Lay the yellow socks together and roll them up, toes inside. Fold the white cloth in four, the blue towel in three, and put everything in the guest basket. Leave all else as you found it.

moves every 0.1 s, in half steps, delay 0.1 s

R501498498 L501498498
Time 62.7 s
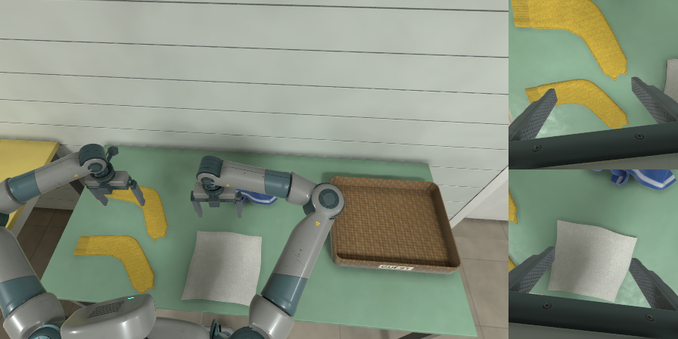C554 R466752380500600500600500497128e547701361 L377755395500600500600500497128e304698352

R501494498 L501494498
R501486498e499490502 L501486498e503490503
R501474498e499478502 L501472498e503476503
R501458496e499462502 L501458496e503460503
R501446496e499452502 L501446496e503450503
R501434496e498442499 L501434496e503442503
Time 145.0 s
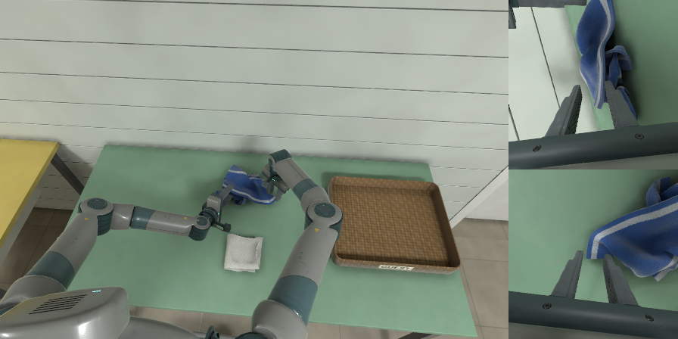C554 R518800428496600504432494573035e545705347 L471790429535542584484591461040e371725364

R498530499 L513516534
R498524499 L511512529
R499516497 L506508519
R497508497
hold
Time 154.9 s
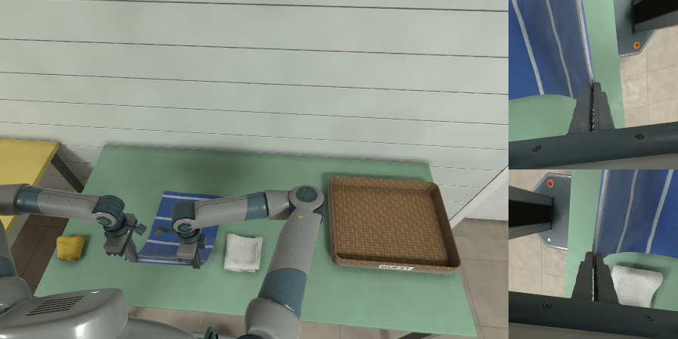C554 R448766337498598481511519597004e534695355 L393767343499598481489481403003e311681354

R499546478482500502500 L498546480482500502500
R505534527 L505534534
R510522567 L510522574
R512518587 L512518593e527498520
R513516596498500499500 L512516600e534494525
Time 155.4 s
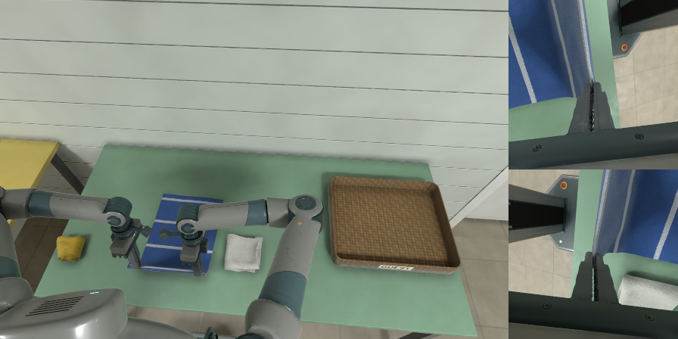C554 R448775338497596471511529595004e534704353 L393775344498596471489471405003e313688355

R512518598 L513516602
R512526598497500501500 L511524601497500501500
R513534596496500501500 L512534600495500502500
R513548596491500501500 L510548597490500503500
R512558593489500500500e457520508 L512558593489500502500
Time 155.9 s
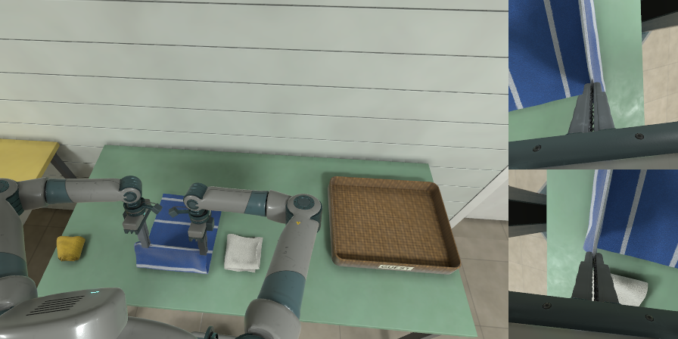C554 R450781358497595468511532594004e533704353 L396781366497595468490468406003e321689360

R511564584489500502500 L511564584489500502500
R509564575489500502500 L509564575489500502500
R510562563489500502500 L508564562491500501500
R507558551489500500500 L507560553491500501500
R505548540 L504550537493500502500
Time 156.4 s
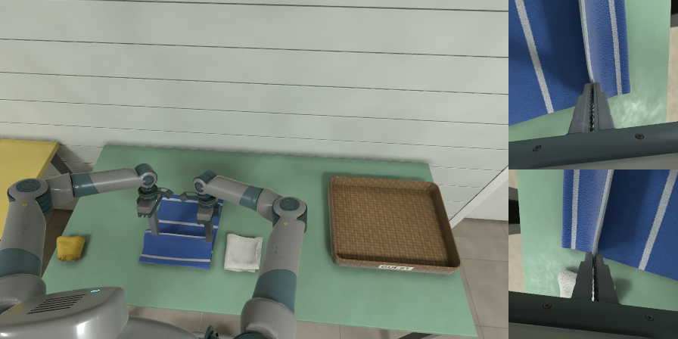C554 R452794375495591459510541591004e523710354 L398794383496591459490459409003e334698365

R505536527496500501500 L503536527495500502500
R503520516 L502520513
L502508505
hold
hold
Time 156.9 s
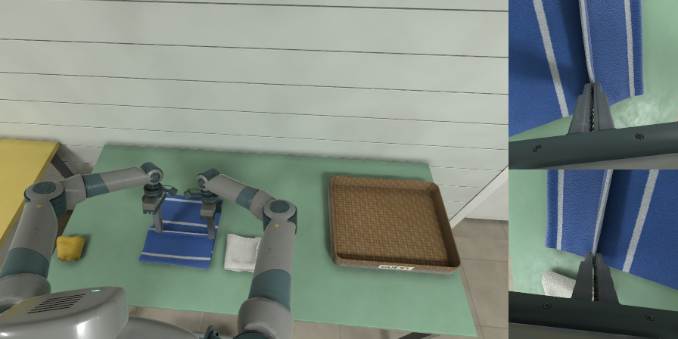C554 R453800381495590457510543589004e516714354 L398801388496590457490456411003e342703367

hold
hold
hold
R506498496 L503498497
hold
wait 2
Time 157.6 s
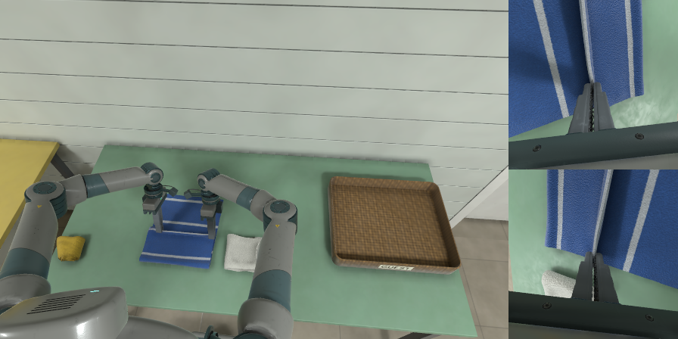C554 R453800380495590457510543590004e517714354 L398801388496590457490457410003e342704367

hold
R501488503503500499540 L499486502504502499540e501486504
R503474510510500497540 L501472509511502500540
R504452525524500498526 L504452525525502496540
R507438541537500496500 L507438541537502496515
R512438563553502493500e543436511 L510436563551502493500
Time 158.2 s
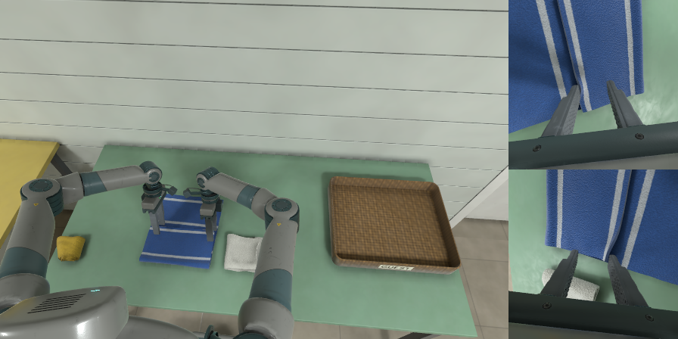C554 R453797382496592461511539592052e519711355 L398797390496592462489462408047e340700367

R511446584560502493500e532436511 L509444584558502493500
R507474606551502495500 L503472607549502494500
R504500622533502497500 L497500624534502495500
R502526626 L490526630e552518521
R503540624504500501500 L487540627504500499500
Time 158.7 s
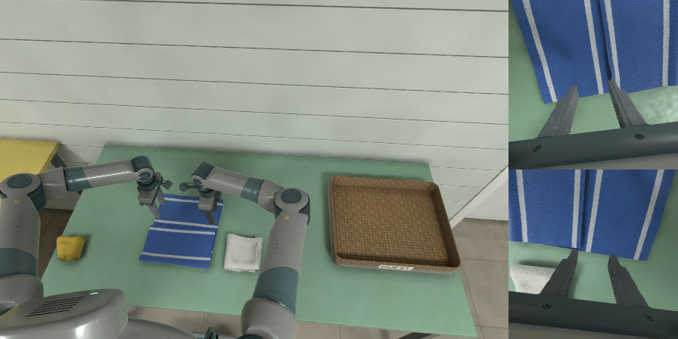C554 R455789400500600496513504599052e523701357 L399789408500600495487495401052e333692366

R502548603499500502500 L491546605
R501552575 L492550576
R500554542500500500500 L495554543
R500556517 L498556518
R499552502 L499552502
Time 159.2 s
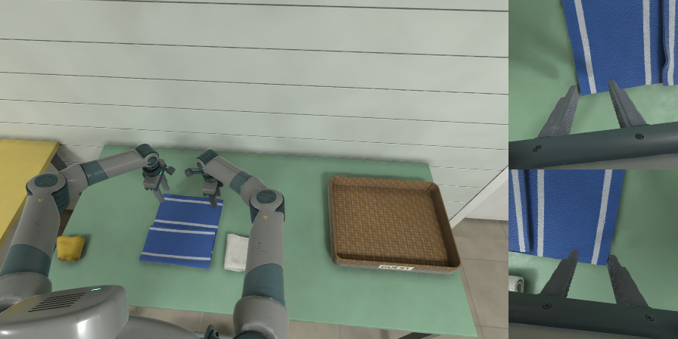C554 R455799421500600496513504599052e506707358 L397799429500600496487497401052e347699370

R501542496 L503540497500500500500
R501526496 L501526496
R503512497
hold
hold
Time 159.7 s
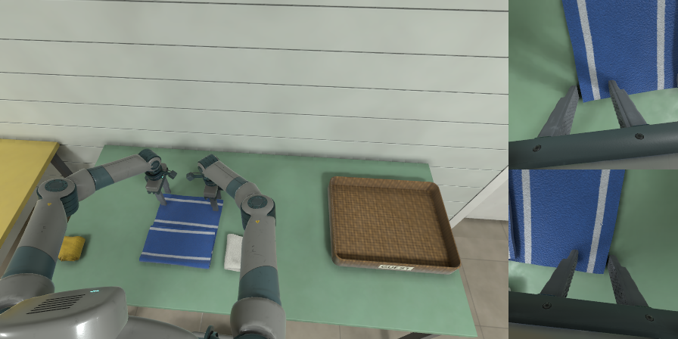C554 R455806422500600496513504599052e500711357 L397806430500600496487496401052e350704369

R502506494500500500490 L501504496502500501460
R501506492500500500490 L503504492502500501460
R500506489500500500490 L501504490502500501490
R500506487502500501490 L500506487500500500493
R499504485502500501490 L499504485500500500490
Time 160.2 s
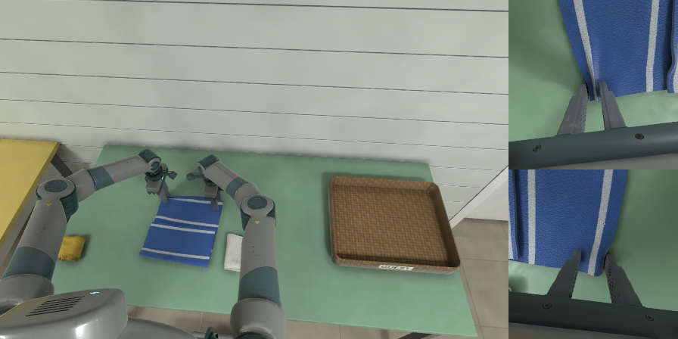C554 R455806422500600496513504599041e500711357 L397806429500600497487497401021e350704369

R500500483502500501490 L500500483500500500491
R498482480503500499490e520486505 L500482481502500501494
R497462480504500499490 L499462478503500499494e476470502
R497446480504500499490 L501444479504500499500e468460499
R500440483504500499493 L500440483504500499500
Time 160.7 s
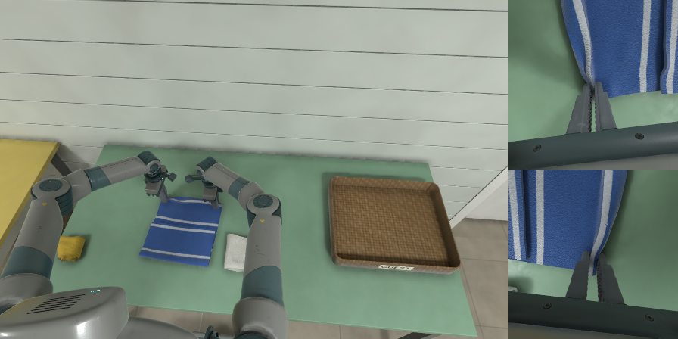C554 R454804419500600498513502599013e506710358 L397805427500600498487498401006e346702369

R501458485503500499493 L501456485
hold
R501494496500500500500 L501492496
hold
R501498498499500502490
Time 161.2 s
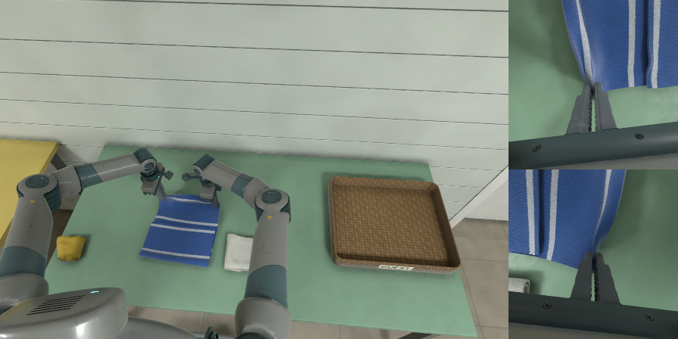C554 R454797417501600500513500599005e511705358 L397797424500600500487500401006e341696368

hold
hold
hold
hold
R500478487503500499500 L500478487504502499500
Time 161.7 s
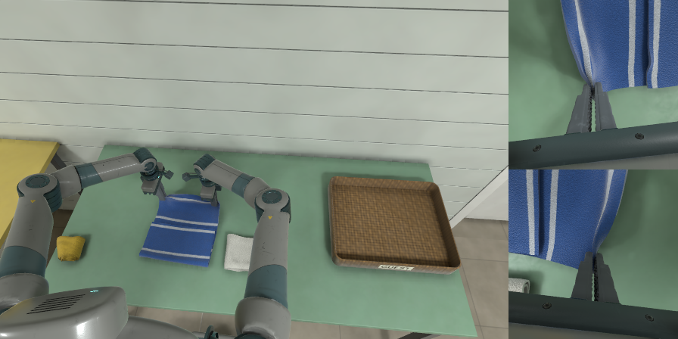C554 R454797417500600500513500599004e511705358 L397797424500600500487500401006e341696368

R499456474507500498500 L499456474506502500500
R496420452511500498500 L494420451511500500500
R493400430515500499500 L491398429513500498500
R489404405520500498500e569444497 L488402402520500497490e406442460
R488428383522500497500 L485426380525500496500e403454451
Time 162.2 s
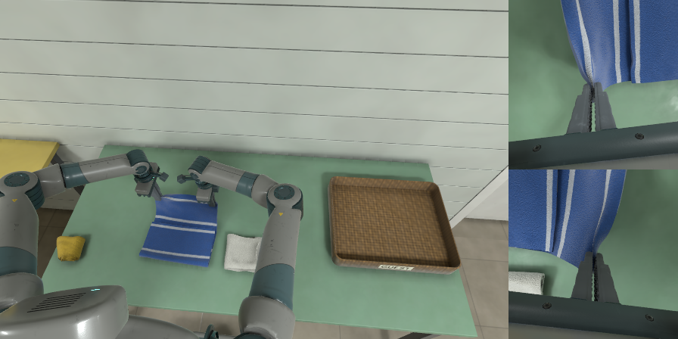C554 R453784409501600507513493599004e520699358 L396784417501600507487507401006e332690366

R486466366527500495500 L483466362527500495500e409482445
R484498359529500495500 L483498356529500495500e417516441
R483526367529500495500 L485528363527500495500e436542446
R485544380527500497500 L486546376527500497500e451556453
R487558398522500497500 L490558397523500495500
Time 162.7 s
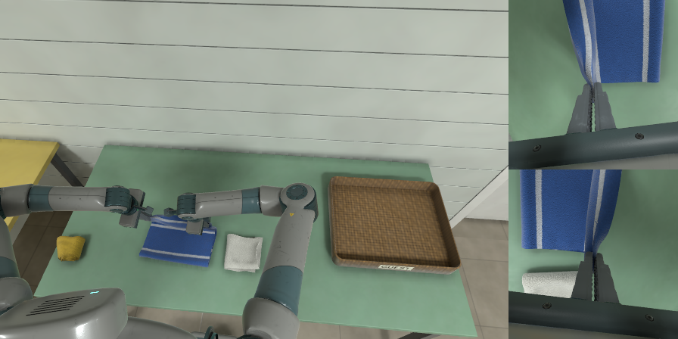C554 R449780383504596527513472595004e529695357 L392780389504596527487527405005e312687354

R490566414520500497500 L493566413520500497500
R492570433518500498500 L496570433518500498500
R493570449513500498500 L497570448515500499500
R496558465511500500500 L497558465511500498500
R500544477 L500544477
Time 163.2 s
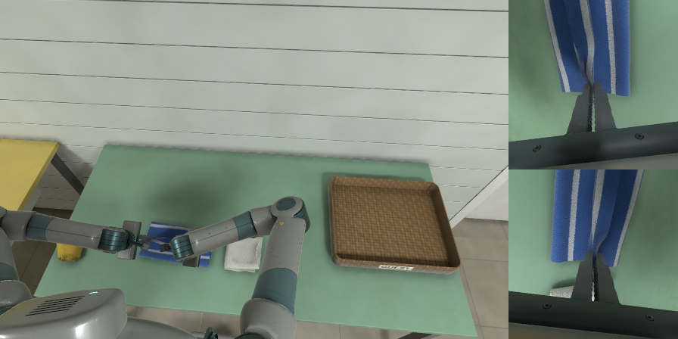C554 R447794367506592539512460591004e524709354 L390795374505592540488540409005e307701347

R500524487506500500500 L498524487505500498500
hold
R501502496
hold
L503498499
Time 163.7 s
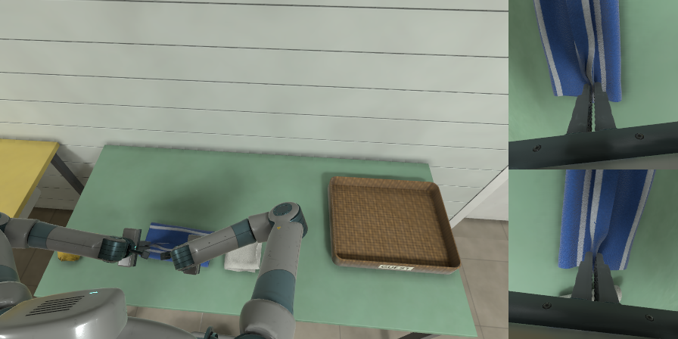C554 R447799365506591542512458590004e522715353 L390799372507591542488542410005e307706344

hold
hold
hold
L503498499502500501500
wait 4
R501496498497500501540 L503496499497500501539
R501494496491500501500 L501494496491500501500
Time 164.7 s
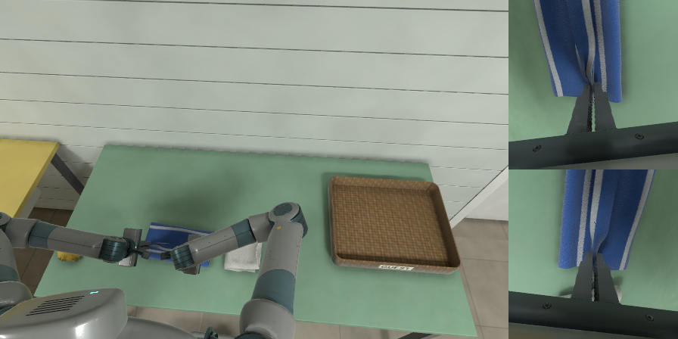C554 R447799365506591542512458590004e522715353 L390799372506591542488542410005e307706344

R501492492475500504500 L501492492475500504500
R502492484458500504500 L498490482458500506500e518448534
R499492468440500507500 L498490470440500508500
R495490454431500510500 L497488454431500510500
R492478440437500510500 L496476439436500507500
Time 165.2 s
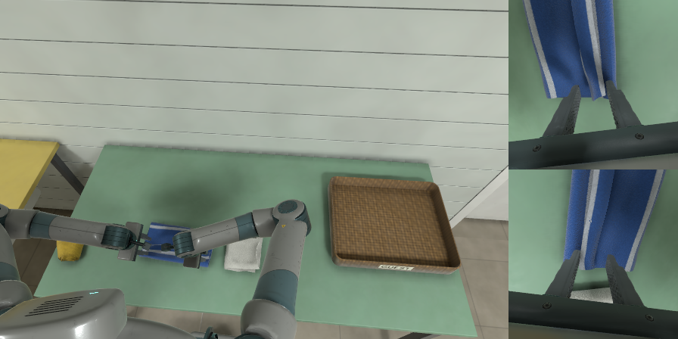C554 R447798363504597523513477596044e525711353 L389798370503597523487523404044e309700349

R490460433452502509500 L494458432451500506500
R492428444482504504500e507466509 L486426442480496502500
R496402465504512499500e505446517 L471404462504488499500
R498402487514528496500 L435406479515472499500
R496420501511546498500 L396426489511454500500
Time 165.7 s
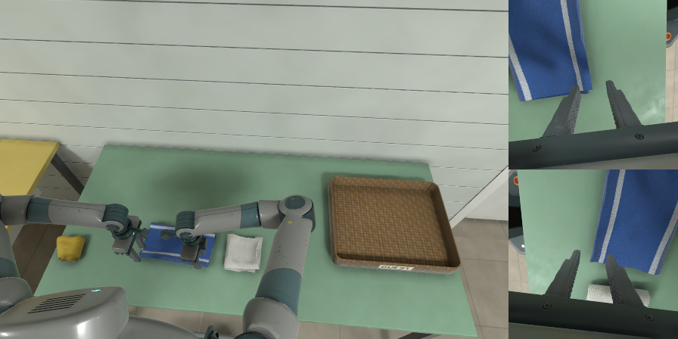C554 R445788352500600495516505599044e528705354 L387788359500600495489495401044e308690350

R497440508505558498500 L366448495504438501500e389460380
R497452509501566498500 L351458496502432501500e395462365
R497456509500568500500 L347462495499430502500e405464360
R497456509500570500500 L346462492499428502500
R497456508500570500500 L346464492499428502500
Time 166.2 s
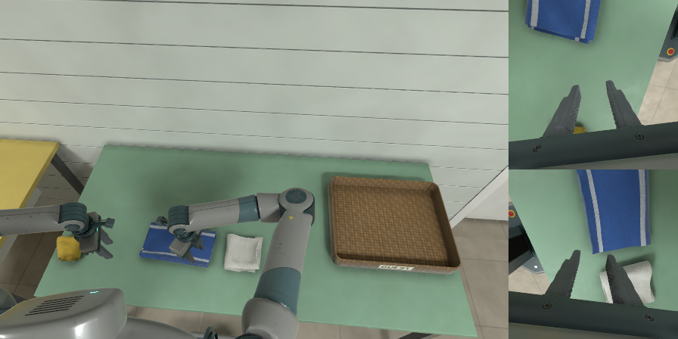C554 R444774353500600500553500585044e528700356 L360776358501600501529500404044e286681325

R499456510500570500500 L343464493499428502500
R497456509500568500500 L343464493499430502500
R497456509500568500500 L343464493499428502500
R497456509500568500500 L345462494499428502500
R497456509500570500500 L345462494499428502500
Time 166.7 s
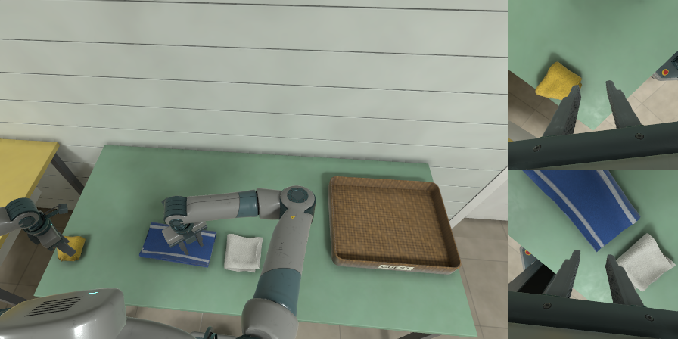C554 R443765356500600500588500548044e528698356 L327769357501600500574500432044e273678295

R497456508500570500500 L346462492501430503500
R497456508500568500500 L350464494501432503500e494500426
R498464506500558500500e492482506 L371468493501442503500e496504446
R498470506500544500500 L400474494500454500500
R499482504500526500500 L440484496500472500500
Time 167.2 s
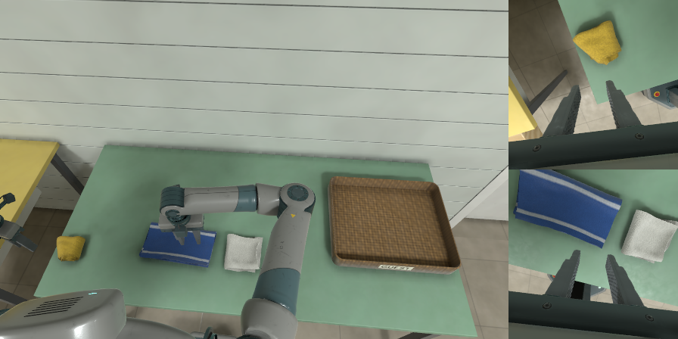C554 R442757358500600499600500501044e527696357 L295761356500600500597500476044e271677276

hold
R503496499500504500500
hold
hold
hold
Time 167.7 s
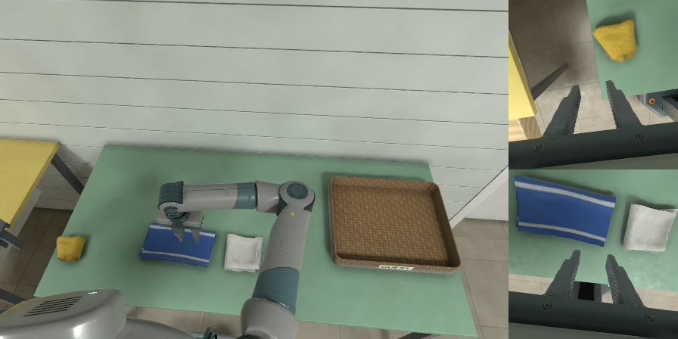C554 R441754359500600499599500489044e526694358 L288760356501600500599499489044e270677273

hold
hold
B501494500
B504483500
R505500498 B506470500
B509458500
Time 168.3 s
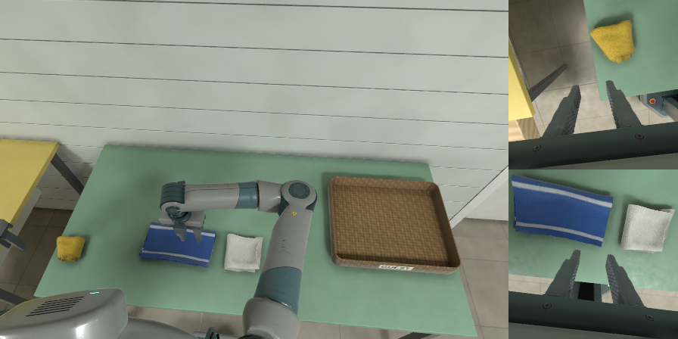C554 R445754359501600499599499489044e529694358 L291761356501600500599499489044e273677274

B511448499
B512441499
B513437499
B514435500
B514435500
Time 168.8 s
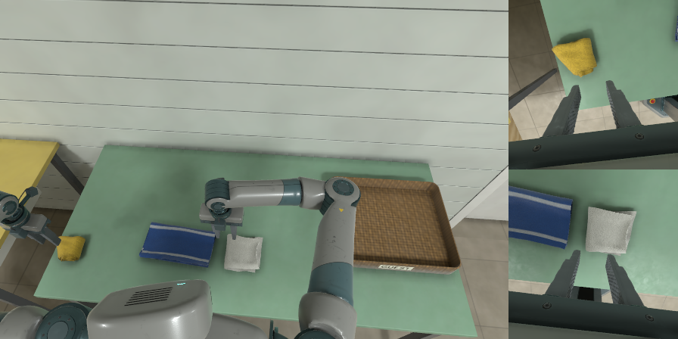C554 R476755362500600499599500489044e557694360 L322760359500600500599500488044e301677277

B512439500
B511444499
B510452499
B508463499
B505475500
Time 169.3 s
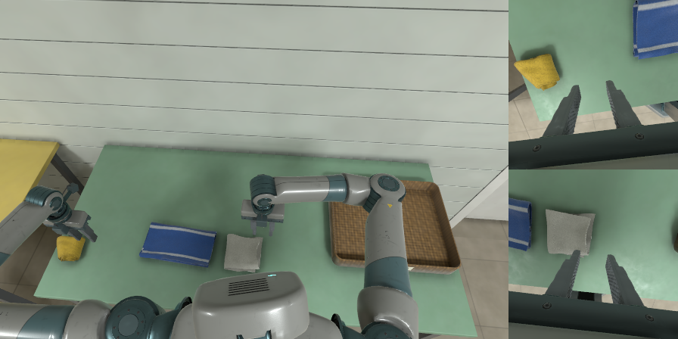C554 R506754364500600499599500489044e588694363 L352759362500600500599500488044e332677279

B502487500
hold
hold
hold
hold
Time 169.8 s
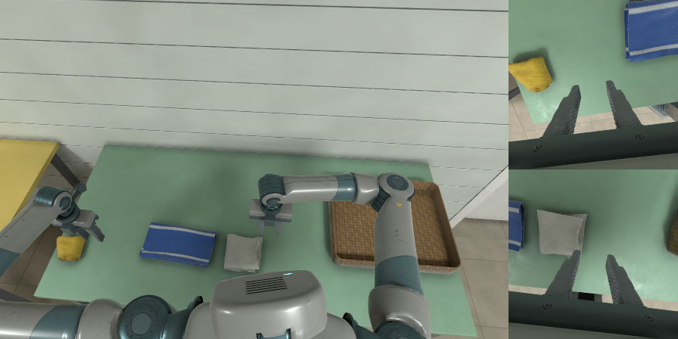C554 R509754364500600499599500489044e595694364 L356760362500600500599500488044e339677280

hold
hold
hold
hold
hold
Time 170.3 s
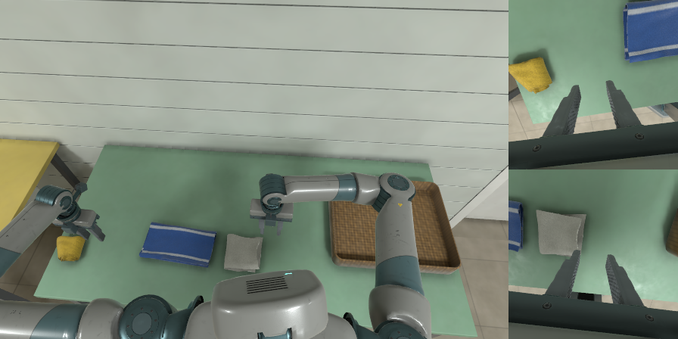C554 R510755365500600499599500489044e595694363 L356760363500600500599500488044e339677280

hold
hold
R487508500500500500516 L492504499500498500540
R466520501501500503500 L476512502500496500540
R432540501501502504500 L449526505500492500540
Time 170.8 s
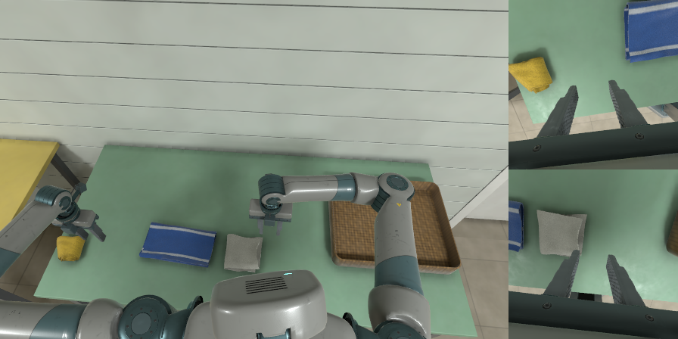C554 R509755365500600499599500489060e594694364 L356760363500600500599500488069e339677280

R405558505502502505500 L426538510500490500540
R383572507502504507500 L409548510500488500532
R372578508502504507500 L402552514502486501500
R366580508503504510500 L398552513501486503500
R366582508e381550490 L400552513501486503500
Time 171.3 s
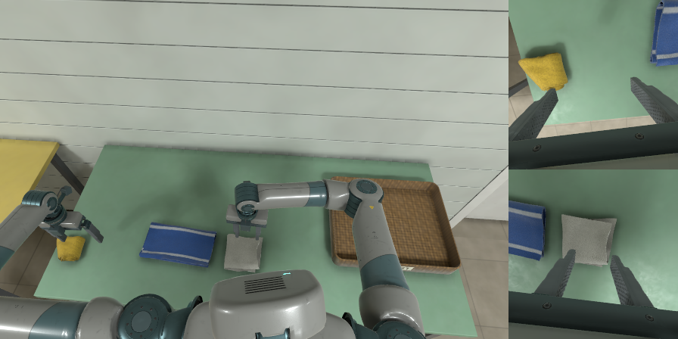C554 R487769367496600499599503486060e577703365 L339770365501600500600499497125e339677283

R366582508503502510500e381548483 L398552513501486503500
R366582508503504510500e381546477 L400552513501486503500
R374580509505504510500 L404554513501486503500
R387578507 L416556511501488503500
R415570506504502508500 L438560508
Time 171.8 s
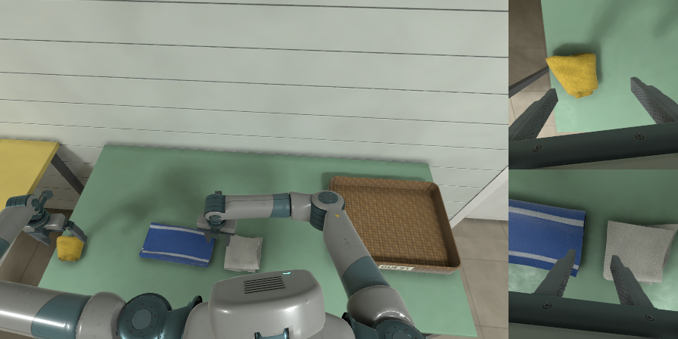C554 R459786369491600501598509484060e553713362 L318782369501600500600499507125e340678293

R443562505 L461564503501494503500
R470558502 L483568500
R485554501 L494570498
R494550500 L501570498499500502500
R496546499 L501566498
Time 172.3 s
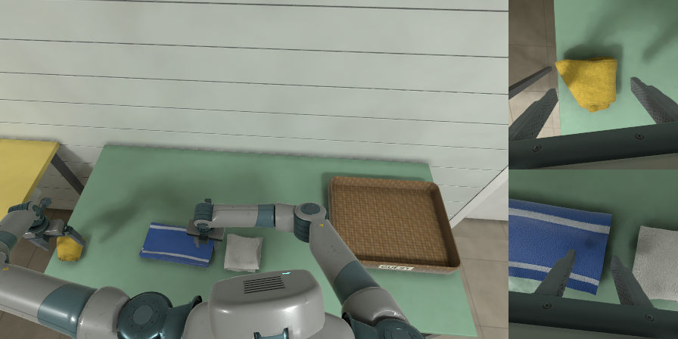C554 R449800370489599501598511484060e541721356 L311796369500600500599500510125e342682304

R496538499 L503554499e518524546
R499528497 L503538497
L501518496
hold
hold
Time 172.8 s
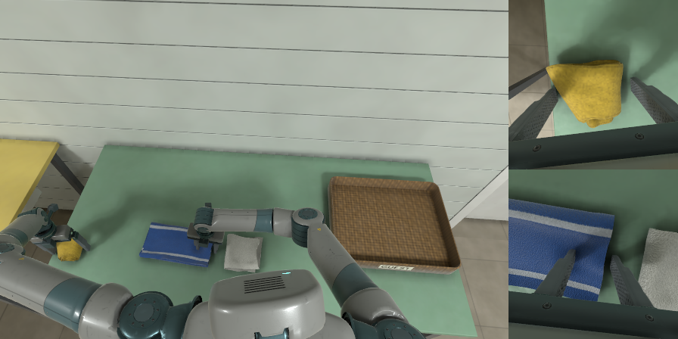C554 R448805370488599502598512484060e539725354 L311806369500600500600500510125e345686311

L503498499
hold
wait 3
L503494497
hold
hold
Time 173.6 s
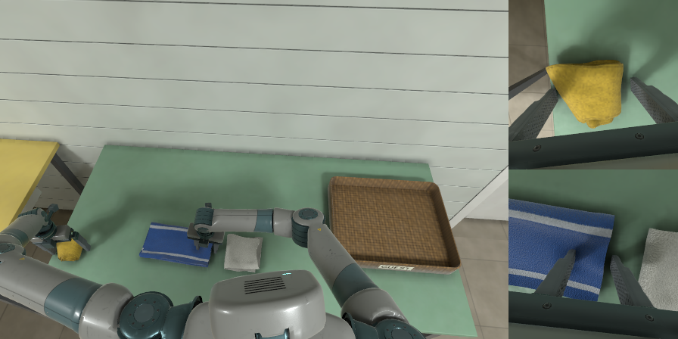C554 R448805370488599502598512484060e539725354 L311806369500600500600500510125e345686311

hold
R501506498501500498460 L503496499500500500460
R498506499501500498460 L503496499500500500460
R496506499501500498460 L503496499500500500460
R498508499499500497490 L501498498500500500490
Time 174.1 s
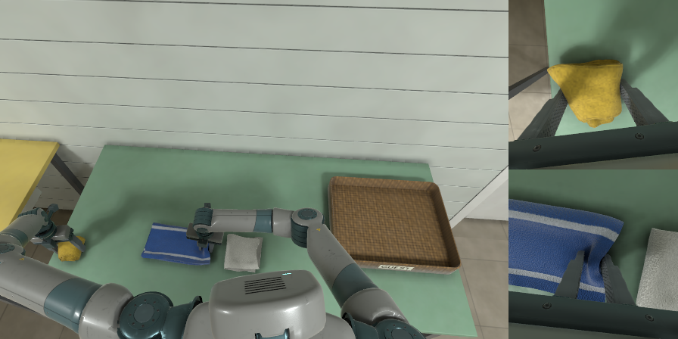C554 R447805370488599503598513484022e539725353 L311806369500600500600500510070e345686311

R498510499499500497490e482496498 L503496499500500500490
R496508501499500497490 L503496499500500500490
R496506501499500497492 L503494499500500500490
R494500500499502497492 L501488498500500500490
R492478499499502502493 L501468498
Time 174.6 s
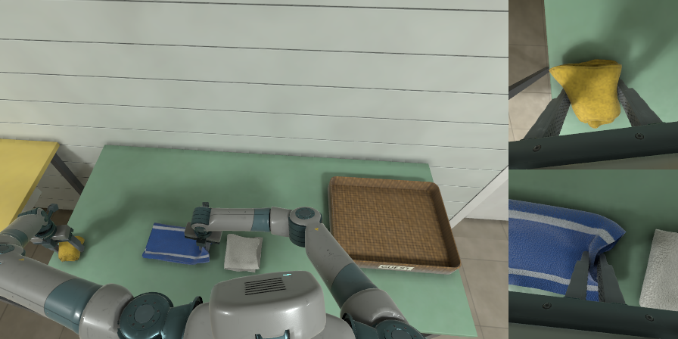C554 R445805370488599502598512484014e537723354 L311806369500600500600500510076e345686311

R489454500501500504493 L501446498
R490438499502500505494 L501436496502500501490
R492434499502500505495 L504438495502500501490
R496452499501500503495 L504458495500500500490
R498474499499500502495 L503478497500500500490
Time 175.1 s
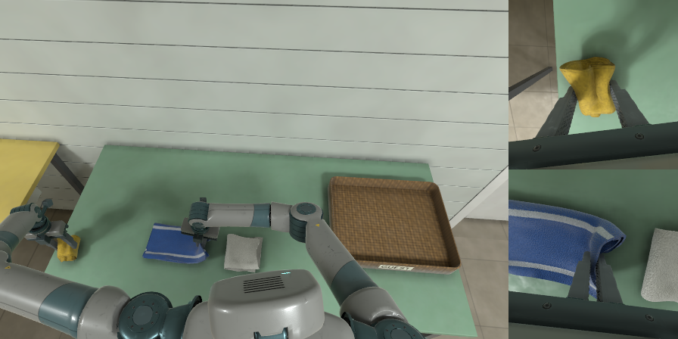C554 R443795371485599503598515484010e537720356 L311796369500600501600500510050e343682304

L503492499500500500490
R501498498 L503498499500500500490
L503496499500500500490
L503496497500500500490
L503496497500500500480
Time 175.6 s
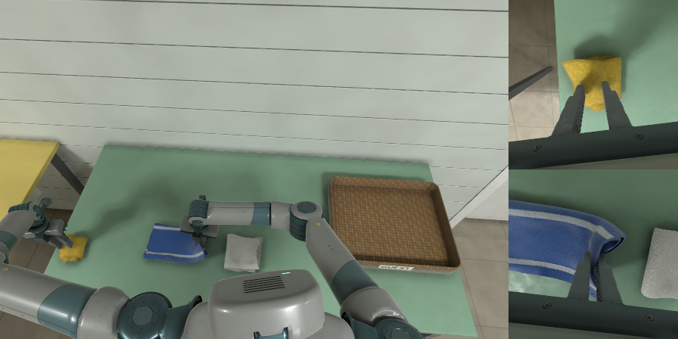C554 R443793371485599503597516484010e537719356 L311794370500600500600500510026e342682303

hold
hold
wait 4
L503494499500500500540
L504492499500500500540
L506490502500500500540
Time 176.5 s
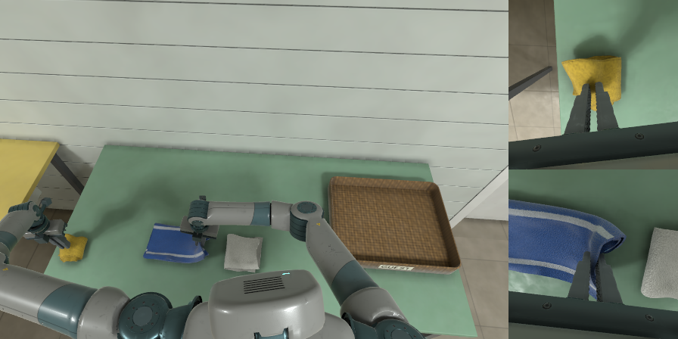C554 R443794371485599503597516484010e538719356 L311794369500600500600500510018e342682303

L506490502500500500540
L506490502500500500540
L506492502500500500538
L506506502
L506524500
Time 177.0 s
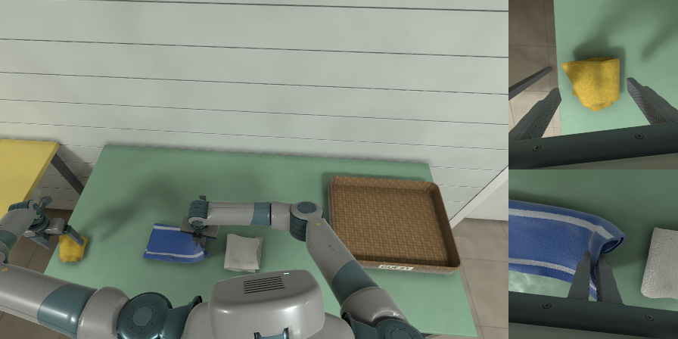C554 R443794371485599503597516484010e538719356 L311793370500600500600500510125e342681303

L504544499
L504556499
L504554499
L504546499
L503528497
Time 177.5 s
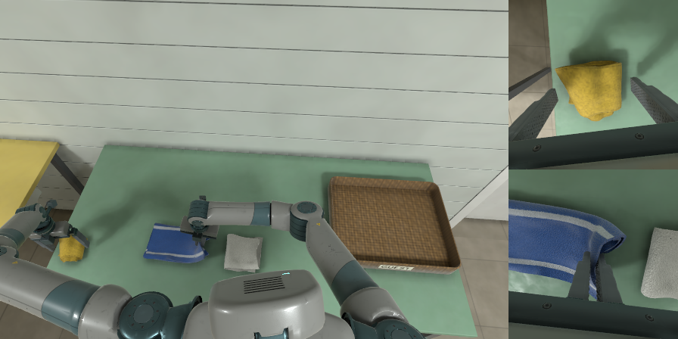C554 R443794371485599503597516484010e538719356 L312802371500600500600500510125e344685309

hold
hold
hold
L501496498500500500460
L501496498500500500460
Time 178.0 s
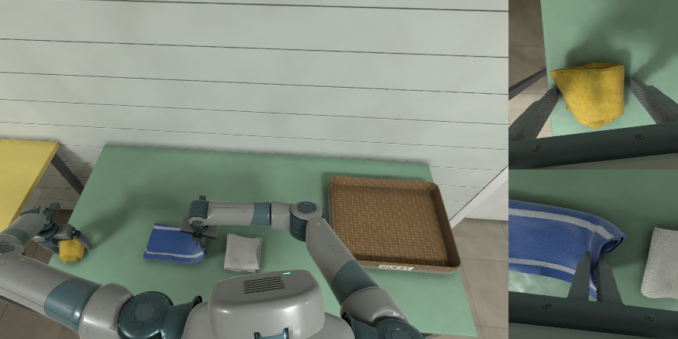C554 R443793371485599503597516484010e538719356 L312806371500600500600500510125e345687311

L503496499500500500460
L503496497502500501460
L503496497502500501490
L501496496499500502490
L503496497500500500490e505498515
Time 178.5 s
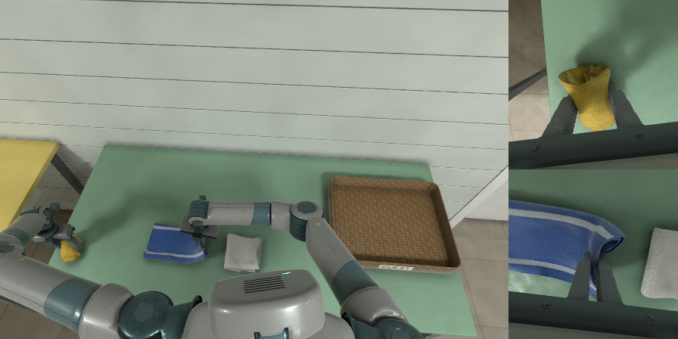C554 R443794371485599503597516484010e538719356 L312806371500600500600500510055e345686311

L503496499500500500490e505500515
L503496499500500500490
L503498497500500500490
L503498497500500500490
L503498497500500500490
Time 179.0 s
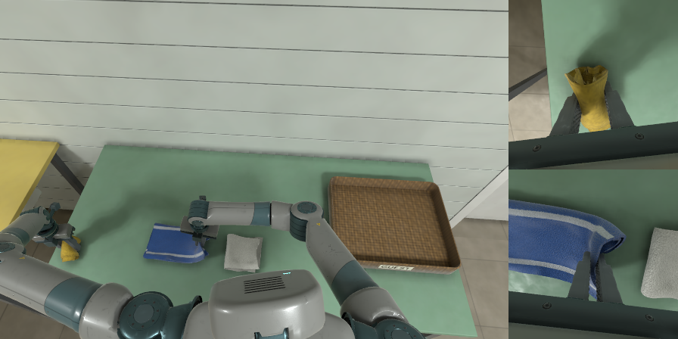C554 R443794371485599503597516484010e537719356 L312806371500600500600500510033e345686311

L501496496500500500490
L503498497500500500490
L503498497500500500490
L503498497500500500490
L503498497500500500490
